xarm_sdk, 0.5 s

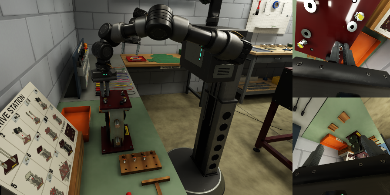R 454 -333 1122, 25 40 -88, -85 53 0, 100. L 652 129 1022, 0 0 -100, 98 19 0, 12. Camera 667 950 1394, -24 -87 -43, -97 24 4
right.set_servo_cartesian([454.4, -333.4, 1122.5, 179.9, 28.2, -122.3])
right.set_gripper_position(770)
left.set_servo_cartesian([652.0, 128.5, 1021.7, 180.0, 0.0, 101.2])
left.set_gripper_position(90)

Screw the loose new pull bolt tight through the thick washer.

right.set_servo_cartesian([454.5, -333.7, 1122.4, 179.9, 28.2, -122.4])
left.set_servo_cartesian([657.1, 126.3, 1021.6, 180.0, 0.0, 30.0])
left.set_gripper_position(45)
